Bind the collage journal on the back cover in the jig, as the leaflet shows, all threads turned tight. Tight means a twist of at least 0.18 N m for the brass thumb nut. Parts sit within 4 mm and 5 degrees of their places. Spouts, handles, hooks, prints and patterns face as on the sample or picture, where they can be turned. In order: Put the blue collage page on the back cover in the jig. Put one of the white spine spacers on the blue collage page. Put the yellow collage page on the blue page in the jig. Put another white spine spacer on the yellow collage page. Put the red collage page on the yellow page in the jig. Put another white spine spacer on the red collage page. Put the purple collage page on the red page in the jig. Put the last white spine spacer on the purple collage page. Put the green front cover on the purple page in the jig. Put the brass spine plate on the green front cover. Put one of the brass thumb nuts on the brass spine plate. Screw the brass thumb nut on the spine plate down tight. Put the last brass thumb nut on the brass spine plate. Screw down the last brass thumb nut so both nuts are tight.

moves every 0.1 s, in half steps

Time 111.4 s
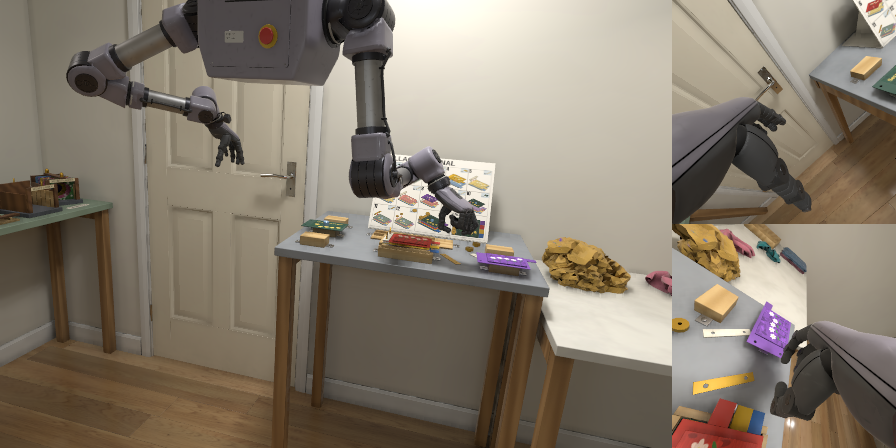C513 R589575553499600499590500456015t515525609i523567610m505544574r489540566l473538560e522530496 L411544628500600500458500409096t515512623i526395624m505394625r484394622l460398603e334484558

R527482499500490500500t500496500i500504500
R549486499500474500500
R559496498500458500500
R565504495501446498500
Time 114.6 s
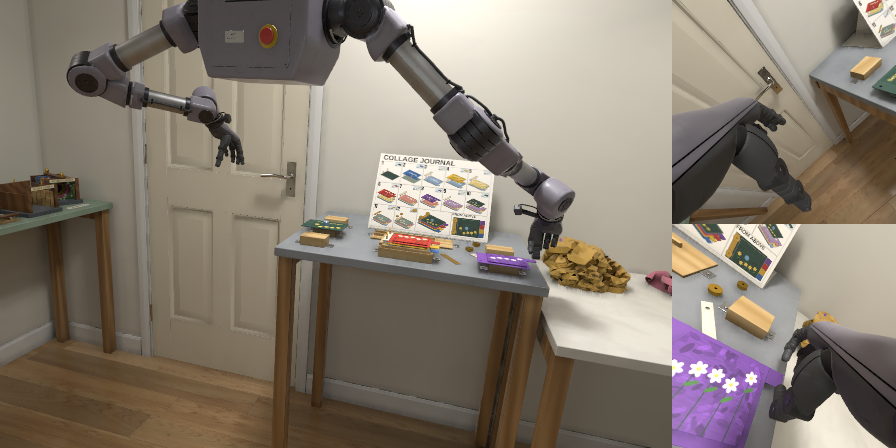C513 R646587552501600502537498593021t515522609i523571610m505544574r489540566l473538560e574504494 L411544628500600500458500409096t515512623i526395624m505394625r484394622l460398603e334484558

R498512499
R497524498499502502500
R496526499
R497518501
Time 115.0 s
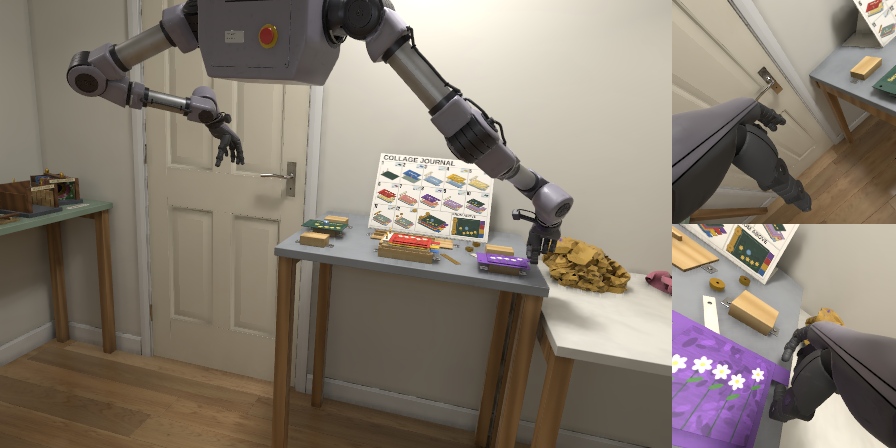C513 R645591552500600501538499593021t515522609i523571610m505544574r489540566l473538560e574505497 L411544628500600500458500409096t515512623i526395624m505394625r484394622l460398603e334484558

hold
R500502500
hold
Rt500504500i499496500
Rt500506500i499494500
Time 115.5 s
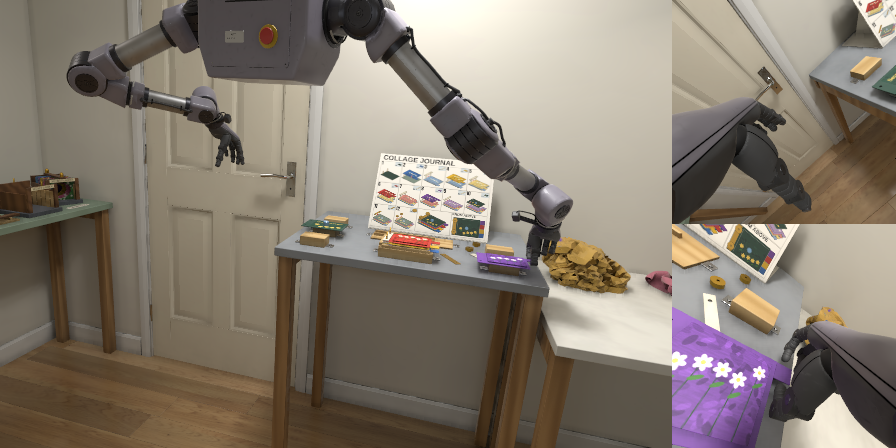C513 R645592551500600501538499593019t515523609i523570610m505544574r489540566l473538560e574506498 L411544628500600500458500409096t515512623i526395624m505394625r484394622l460398603e334484558

Rt500505500
Ri499494499
Ri499494499
Ri499494500
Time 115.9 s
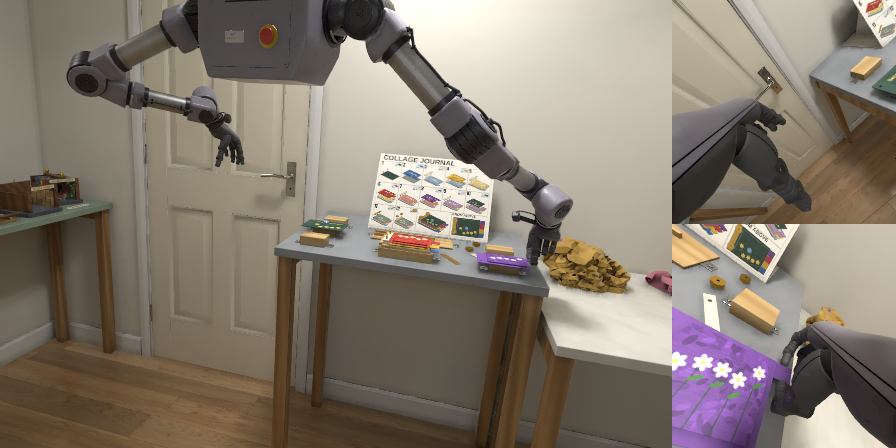C513 R645592551500600501538499593011t515527609i522562610m505544574r489540566l473538560e574506498 L411544628500600500458500409096t515512623i526395624m505394625r484394622l460398603e334484558

Ri500499500
Rt501502498i500498498m500500499l500500499
Rt501506497i500495496m500500497r500500497l500500497
Rt501509496i499491495
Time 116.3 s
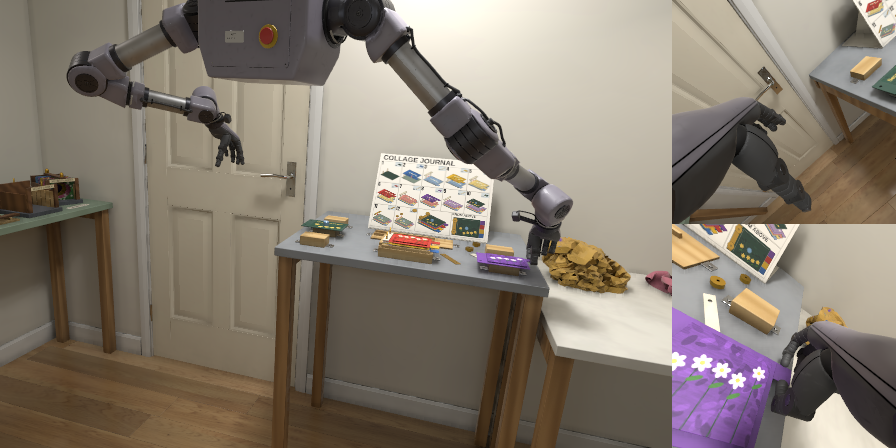C513 R645592551500600501538499593009t516528608i522560608m505544572r489540564l473538558e574506498 L411544628500600500458500409096t515512623i526395624m505394625r484394622l460398603e334484558

Rm500500497r500500497
Rt500507498i499493498m500500497r500500497l500500498
Rt501503500i500497500m500500497l500500498
Rm500500497r500501498
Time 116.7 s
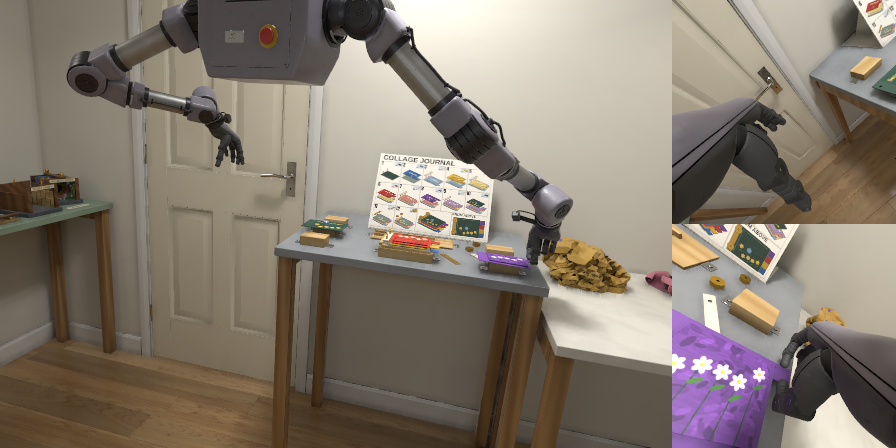C513 R645592551500600501538499593009t515529608i522560609m505544569r489540561l473538555e574506498 L411544628500600500458500409096t515512623i526395624m505394625r484394622l460398603e334484558

Rl500501499
Rt500502499i500498499m500499500
Rt500500499i500500499m500500501r500499501l500500501
Rt500504499i500498499m500500506r500499506l500499505
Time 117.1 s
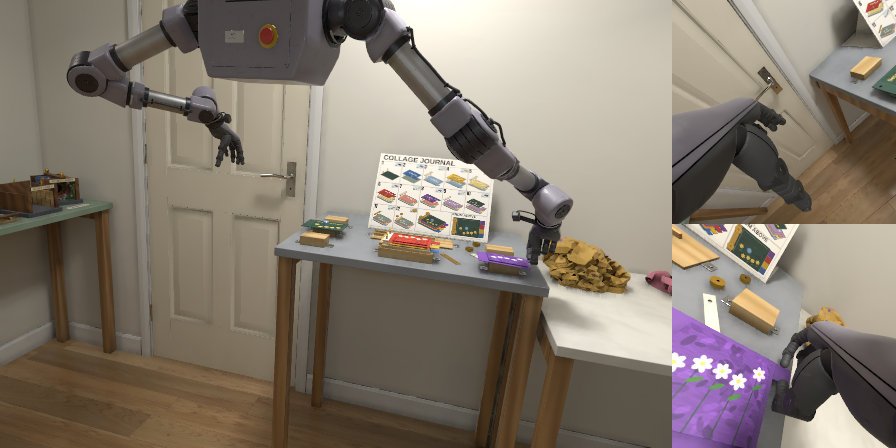C513 R645592551500600501538499593009t515528608i522560609m505544568r489540561l473538555e574506498 L411544628500600500458500409096t515512623i526395624m505394625r484394622l460398603e334484558

Rt501506499i500496499m500500504r500500504l500500503
R500496500m500500501r500501500l500501500
R500490500m500500497r500500497l500500498
R503478499i500495498r500500497l500500498
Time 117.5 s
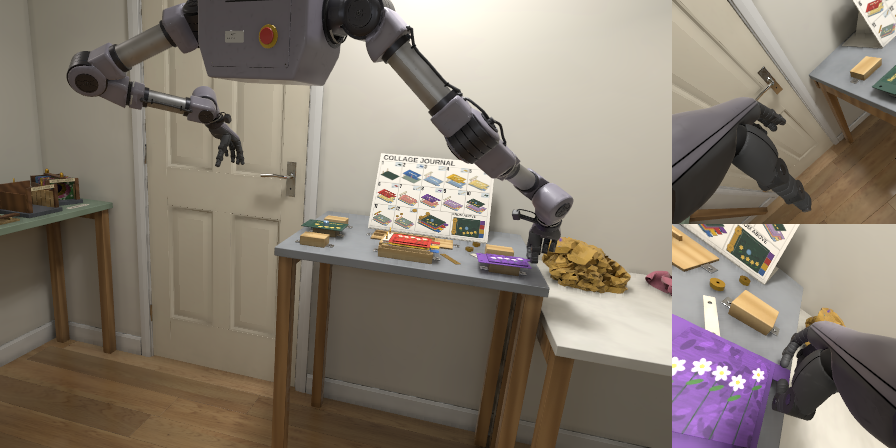C513 R645591551500600501538499593008t515529608i522561610m505544570r489540562l473538556e574505497 L411544628500600500458500409096t515512623i526395624m505394625r484394622l460398603e334484558

R503466499
R500460500m500500498r500501498l500501498
R497462501
R500472500
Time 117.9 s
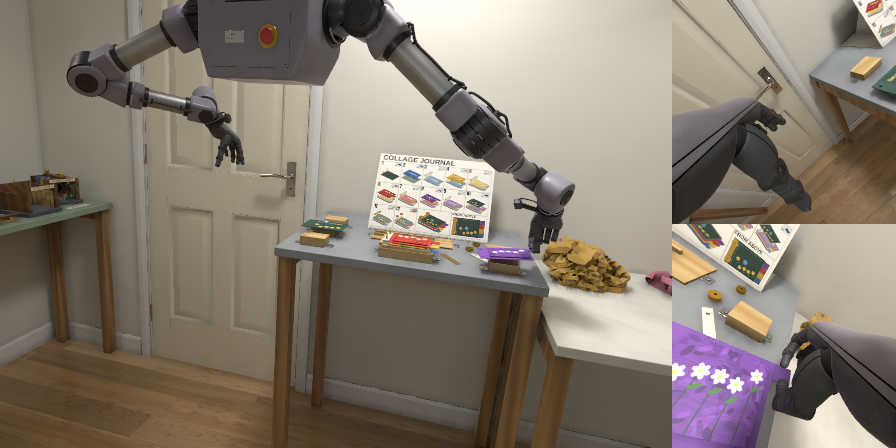C513 R645583551500600501538499593008t515529609i522560610m505544568r488541560l473539554e575502490 L411544628500600500458500409096t515512623i526395624m505394625r484394622l460398603e334484558

hold
hold
hold
hold
hold
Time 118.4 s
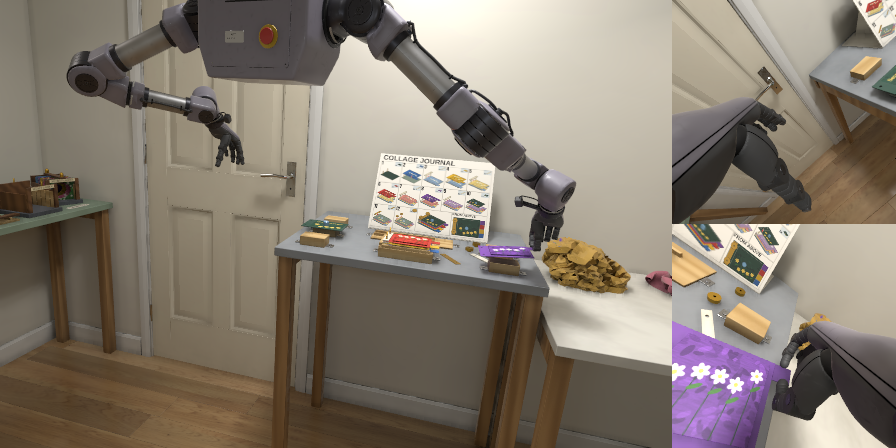C513 R646582551500600501538499593008t515529609i522560610m505544567r488541560l473539554e575501489 L411544628500600500458500409096t515512623i526395624m505394625r484394622l460398603e334484558

R488486504
R472474510
R446472520501500503500
R424480528499500504500
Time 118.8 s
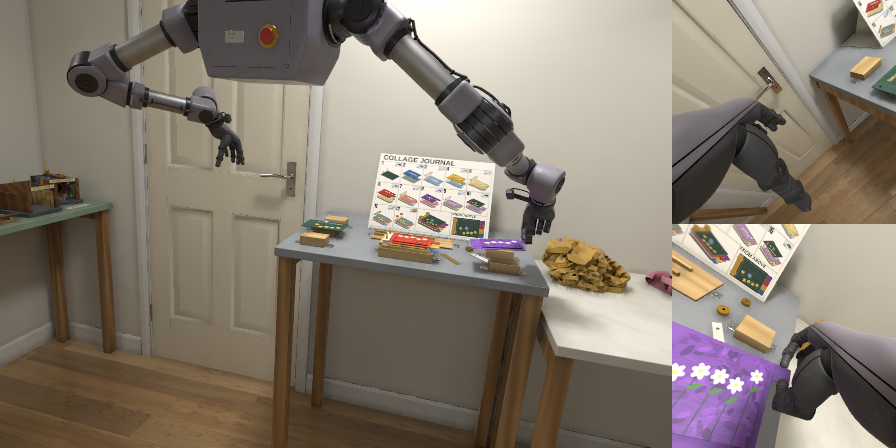C513 R638577554499600501538499593008t515529609i522560610m505544567r488541560l473539554e574499482 L411544628500600500458500409096t515512623i526395624m505394625r484394622l460398603e334484558

R406486534500502507500
R399490536500502507500
R398492538500502507500
R395494539500502507500
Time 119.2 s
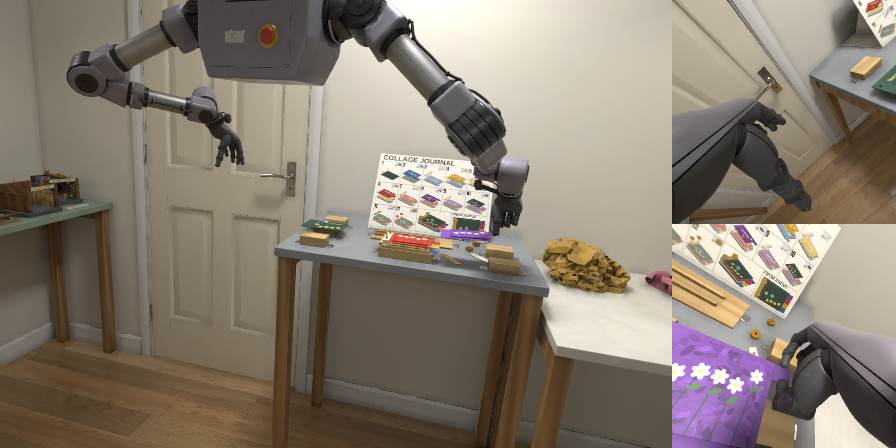C513 R617575562495600500539502592008t515529609i522560610m505544567r488541560l473539554e568501475 L411544628500600500458500409096t515512623i526395624m505394625r484394622l460398603e334484558

R396494537502502508500
R399494536502502508500
R405500535500502507500
R416508533
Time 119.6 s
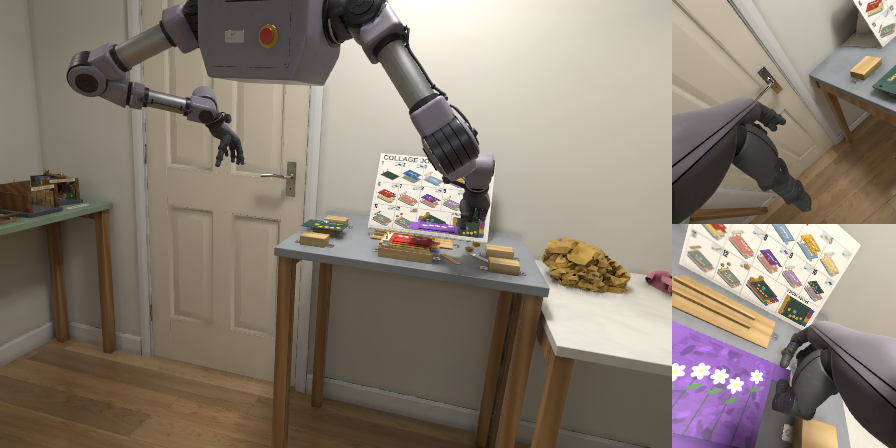C513 R596575569490600501541503591008t515529609i522560610m505544567r488541560l473539554e557510474 L411544628500600500458500409096t515512623i526395624m505394625r484394622l460398603e334484558

R442518522501500503500
R469524511501500503500
R489518502
R496510502
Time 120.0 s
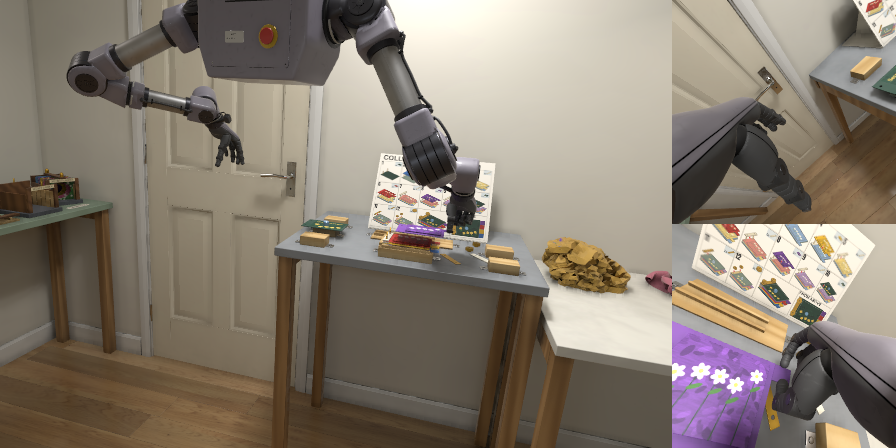C513 R589579571489599501541503591008t515529609i522560610m505544567r488541560l473539554e548517477 L411544628500600500458500409096t515512623i526395624m505394625r484394622l460398603e334484558

hold
hold
R500500500
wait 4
R491500503
R482502509
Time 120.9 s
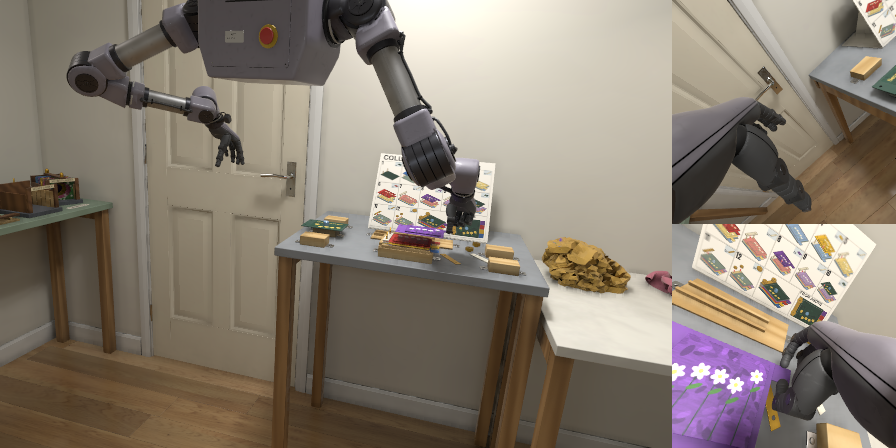C513 R589579571489599501541503591008t515529609i522560610m505544567r488541560l473539554e547518477 L411544628500600500458500409096t515512623i526395624m505394625r484394622l460398603e334484558

R472502513
R471502514498500499500
R472504513
R479508510
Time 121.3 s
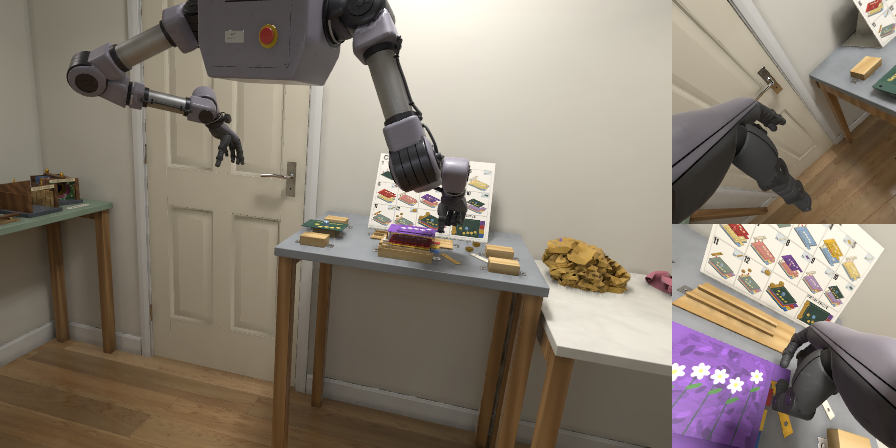C513 R583580574490599500541504591008t515529609i522560610m505544567r488541560l473539554e541522480 L411544628500600500458500409096t515512623i526395624m505394625r484394622l460398603e334484558

R489510505
R497512501
R500512500
R500512500
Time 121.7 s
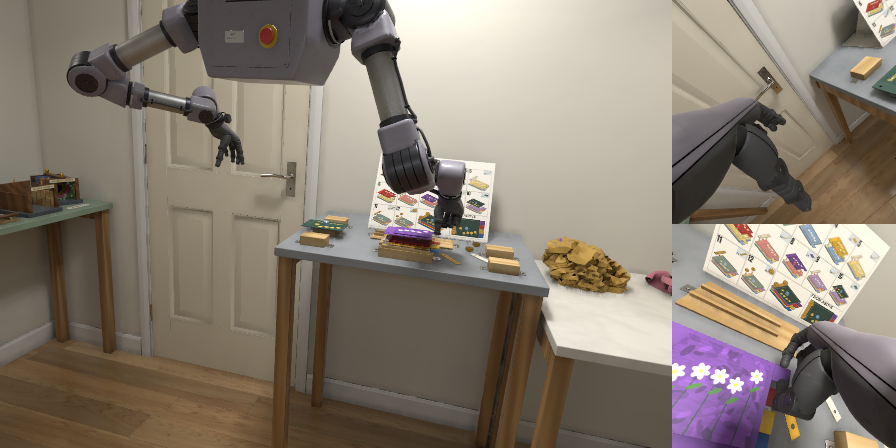C513 R582582575490599500541504591008t515529609i522560610m505544567r488541560l473539554e538523482 L411544628500600500458500409096t515512623i526395624m505394625r484394622l460398603e334484558

R500510500
R500510500
R500512500
R500512500
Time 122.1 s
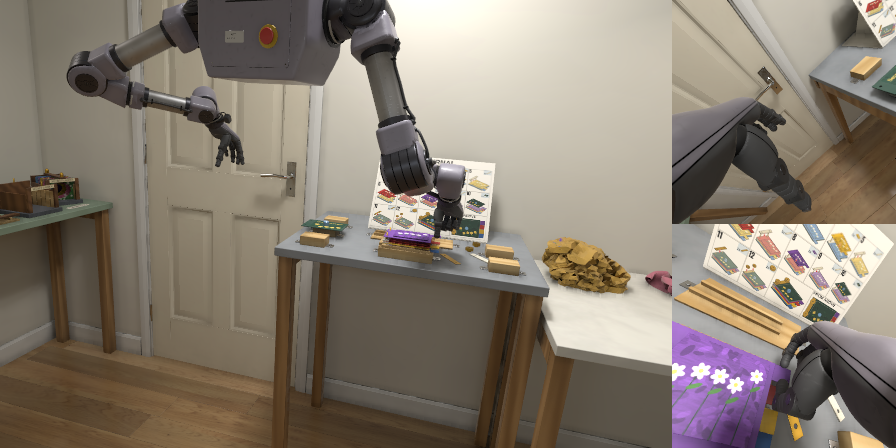C513 R582584575490599500541504591008t515529609i522560610m505544567r488541560l473539554e537524483 L411544628500600500458500409096t515512623i526395624m505394625r484394622l460398603e334484558

hold
R500502500
hold
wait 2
R500502500
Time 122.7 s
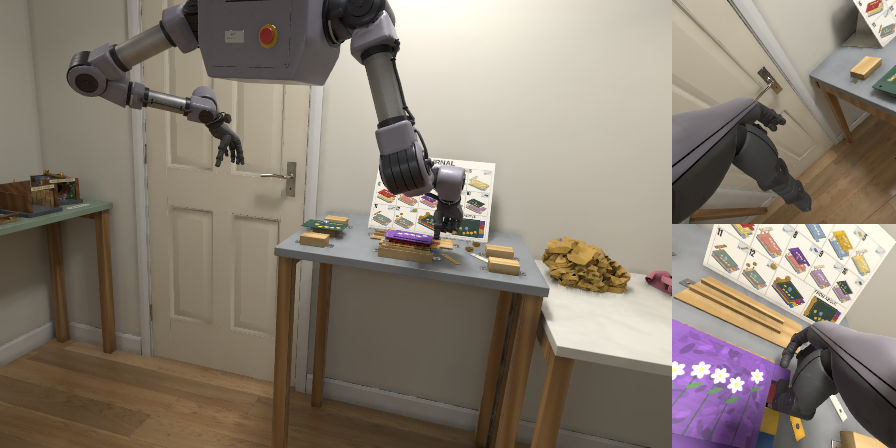C513 R582585575489599500541504591008t515529609i522560610m505544567r488541560l473539554e537524483 L411544628500600500458500409096t515512623i526395624m505394625r484394622l460398603e334484558

R501504503
hold
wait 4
Rt501502499i500498499
Rt500501500i500499500
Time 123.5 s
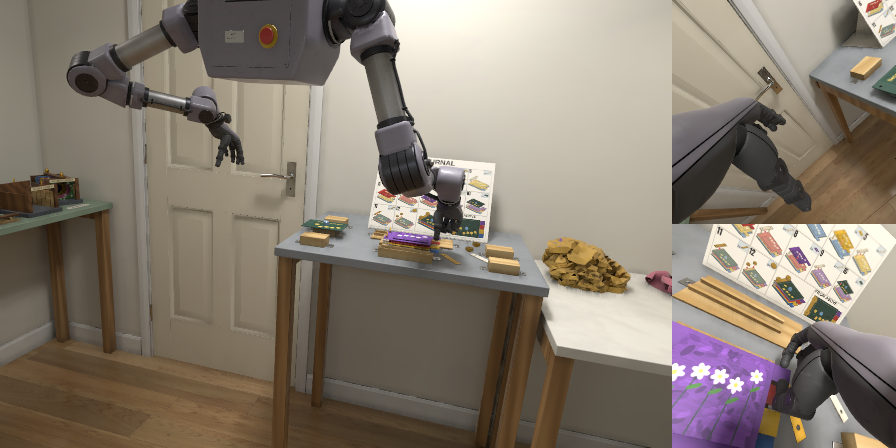C513 R582586575490599500541504591008t515529609i522560610m505544567r488541560l473539554e537524484 L411544628500600500458500409096t515512623i526395624m505394625r484394622l460398603e334484558

R500500500502500501500t500499500i500501500
hold
Rt500498500i500502500
R500500500t500498500i500502500
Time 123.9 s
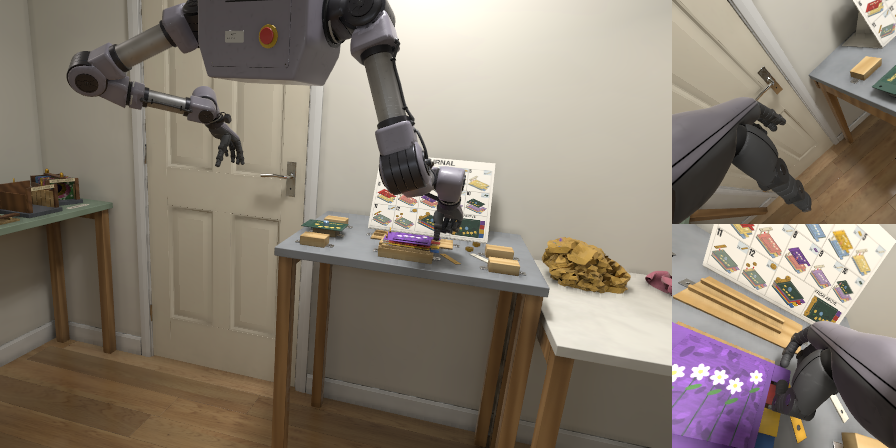C513 R582586575489599501541503591009t515528609i522561610m505544567r488541560l473539554e537524483 L411544628500600500458500409096t515512623i526395624m505394625r484394622l460398603e334484558

Rt500495500i500506500m500500501r500500501l500500501
Rt500493500i501509500m500500504r500499503l500499503
Rt500493500i501509500m500500505r500499505l500499504
Rt500496500m500500505
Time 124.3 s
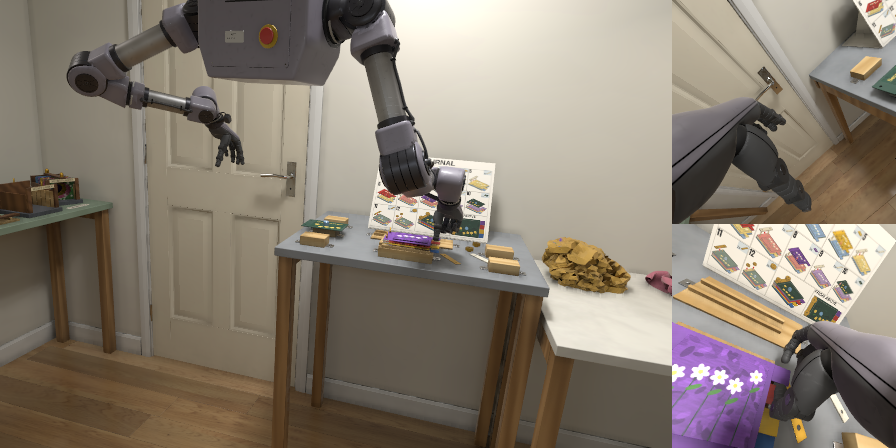C513 R582586575489599501541503591020t515522609i523570610m505543571r489540562l473538557e537524483 L411544628500600500458500409096t515512623i526395624m505394625r484394622l460398603e334484558

Rr500500503l500500502
hold
Rm500500501r500500501
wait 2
R503490499t501505500i500496500l500499501
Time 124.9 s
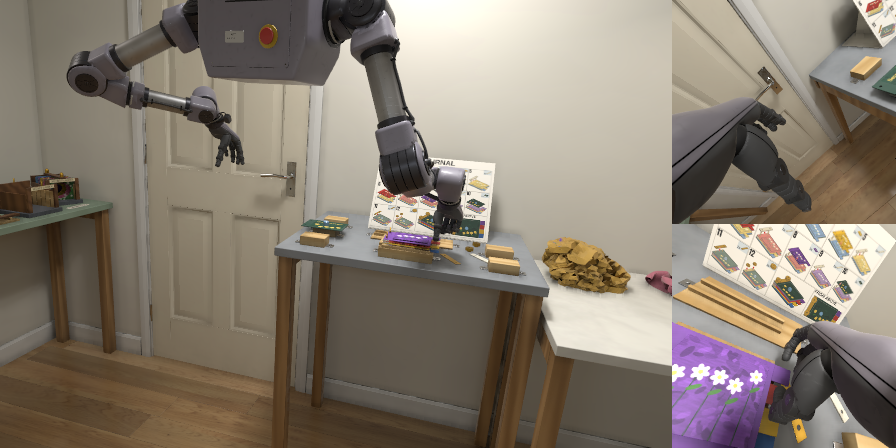C513 R582586575489599501541503591023t515520609i523572610m505543574r489540566l473538559e537524483 L411544628500600500458500409096t515512623i526395624m505394625r484394622l460398603e334484558

R508480498500504500500t501503499i500498499
R528478490498516499500t501505498i500495498m500500498r500500498l500500499
R549486484498530496500t500501500i500498500m500500501r500500501l500501500
R567498479499544494500t500499500i500499500m500500501r500500501
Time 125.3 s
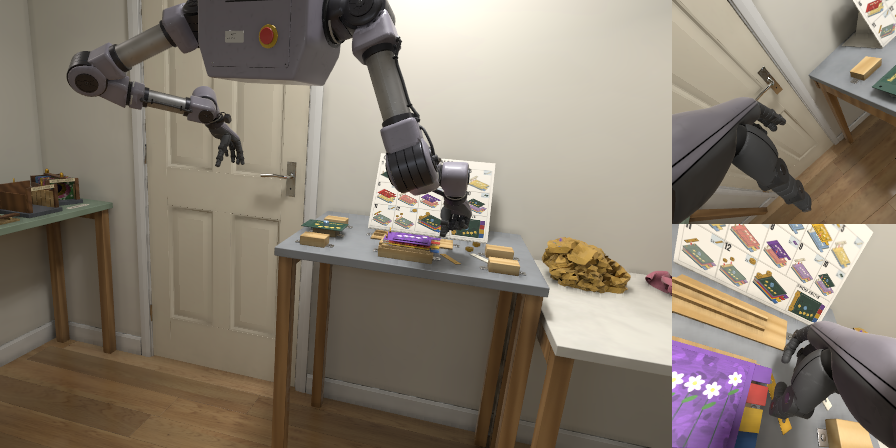C513 R589582573491600502554504584016t516524608i523568609m505543574r489540565l473538559e540522481 L411544628500600500458500409096t515512623i526395624m505394625r484394622l460398603e334484558

R571508480499552494500t500501500i500497500m500500499r500500499l500500499
R572514478497556493500t499500500i500500501m500501500r500500501l500499500
R571516480496556492500t500501500i500499500m500500499r500499500
R572520478496558492500i500502501m500500501r500500501
